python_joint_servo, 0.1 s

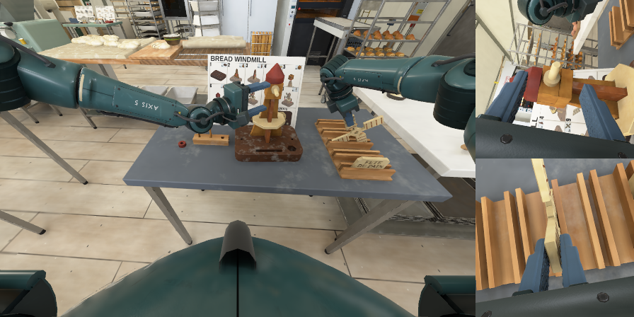R joints 104 25 -126 49 -94 91 113, 611 -406 126, -4 -59 -81, -100 6 0, 14. L joints 110 23 -126 101 -50 -32 -112, 562 -75 238, 57 -82 0, 2 1 -100, 60. Torso joints 379. Base. Head 0 46. Camera 110 0 448, 69 0 -72, 0 -100 0
right.servo_j([1.815, 0.445, -2.205, 0.858, -1.639, 1.580, 1.974])
right.gripper.move(0.014)
left.servo_j([1.923, 0.393, -2.202, 1.761, -0.877, -0.564, -1.961])
left.gripper.move(0.060)
torso.move(0.379)
base.move(0.000, 0.000, 0.000)
head.move(0.000, 0.803)

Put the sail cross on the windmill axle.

right.gripper.move(0.000)
head.move(-0.001, 0.801)
